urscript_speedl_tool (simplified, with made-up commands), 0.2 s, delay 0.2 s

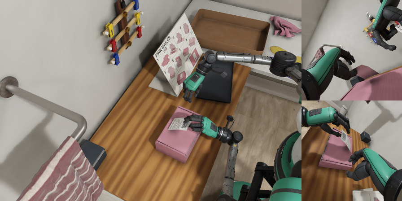R 170 1037 827, -4 100 -4, -75 -6 -66, 30, tips 15 24 125, 24 69 126, 6 69 125, -10 40 66, -22 40 59. L 134 1029 670, -90 35 26, 34 94 -7, 24, tips 15 -26 125, 24 -65 126, 6 -65 125, -10 -40 66, -21 -39 59. Base. Camera 1195, -3 79 62, 100 4 0

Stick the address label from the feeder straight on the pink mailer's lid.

right: speedl(in_tool([0.000, 0.000, 0.000, 0.00, 0.00, 0.00]), a=5)
right: rq_move(174)
right: set_thumb([0.000, 0.000, 0.000])
right: set_index([0.000, 0.000, 0.000])
right: set_middle([0.000, 0.000, 0.000])
right: set_ring([0.000, 0.000, 0.000])
right: set_little([0.000, 0.000, 0.000])
left: speedl(in_tool([-0.009, 0.060, -0.002, -0.10, -0.04, 0.04]), a=5)
left: rq_move(191)
left: set_thumb([0.000, 0.000, 0.000])
left: set_index([0.000, 0.000, 0.000])
left: set_middle([0.000, 0.000, 0.000])
left: set_ring([0.000, 0.000, 0.000])
left: set_little([0.000, 0.000, 0.000])
set_base([0.000, 0.000, 0.00])
